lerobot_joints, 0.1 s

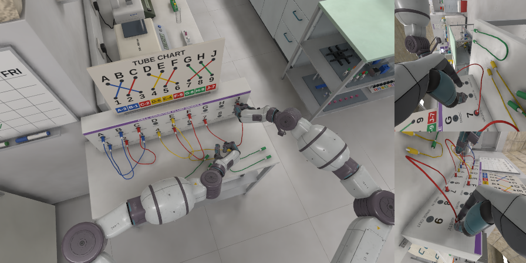R joints 128 61 -88 87 122 -31 -102, 947 -326 1045, 87 4 -49, -2 100 5, 0, tips 22 44 154, 24 73 156, 9 56 79. L joints 138 23 -102 111 31 -43 13, 788 -184 1012, 86 -3 -51, 0 100 -6, 8, tips 21 -38 153, 23 -78 155, 8 -54 93. Torso joints 306. Base. Camera 427 47 2002, 42 -13 -90, -29 -96 0
{"right_j1.pos": 128.4, "right_j2.pos": 61.1, "right_j3.pos": -88.3, "right_j4.pos": 87.2, "right_j5.pos": 122.4, "right_j6.pos": -30.7, "right_j7.pos": -102.4, "right_grip.pos": 0, "right_thumb_x.pos": 21.9, "right_thumb_y.pos": 44.1, "right_thumb_z.pos": 153.5, "right_index_x.pos": 24.1, "right_index_y.pos": 73.2, "right_index_z.pos": 155.9, "right_middle_x.pos": 9.1, "right_middle_y.pos": 55.7, "right_middle_z.pos": 78.6, "left_j1.pos": 138.0, "left_j2.pos": 23.5, "left_j3.pos": -101.5, "left_j4.pos": 110.6, "left_j5.pos": 30.7, "left_j6.pos": -43.0, "left_j7.pos": 13.3, "left_grip.pos": 6, "left_thumb_x.pos": 21.4, "left_thumb_y.pos": -38.1, "left_thumb_z.pos": 153.4, "left_index_x.pos": 23.3, "left_index_y.pos": -78.2, "left_index_z.pos": 155.0, "left_middle_x.pos": 8.4, "left_middle_y.pos": -54.0, "left_middle_z.pos": 93.0, "t1.pos": 305.9, "forward.pos": 0.0, "left.pos": 0.0, "turn_left.pos": 0.0}

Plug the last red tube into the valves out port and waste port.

{"right_j1.pos": 127.7, "right_j2.pos": 61.7, "right_j3.pos": -88.1, "right_j4.pos": 88.3, "right_j5.pos": 122.9, "right_j6.pos": -28.9, "right_j7.pos": -103.7, "right_grip.pos": 0, "right_thumb_x.pos": 22.0, "right_thumb_y.pos": 43.3, "right_thumb_z.pos": 153.3, "right_index_x.pos": 24.2, "right_index_y.pos": 73.3, "right_index_z.pos": 155.5, "right_middle_x.pos": 9.1, "right_middle_y.pos": 55.7, "right_middle_z.pos": 79.6, "left_j1.pos": 138.0, "left_j2.pos": 23.5, "left_j3.pos": -101.5, "left_j4.pos": 110.7, "left_j5.pos": 30.6, "left_j6.pos": -43.1, "left_j7.pos": 13.3, "left_grip.pos": 7, "left_thumb_x.pos": 21.4, "left_thumb_y.pos": -38.1, "left_thumb_z.pos": 153.4, "left_index_x.pos": 22.9, "left_index_y.pos": -78.5, "left_index_z.pos": 155.1, "left_middle_x.pos": 8.3, "left_middle_y.pos": -54.0, "left_middle_z.pos": 93.1, "t1.pos": 306.1, "forward.pos": 0.2, "left.pos": 0.0, "turn_left.pos": 0.0}
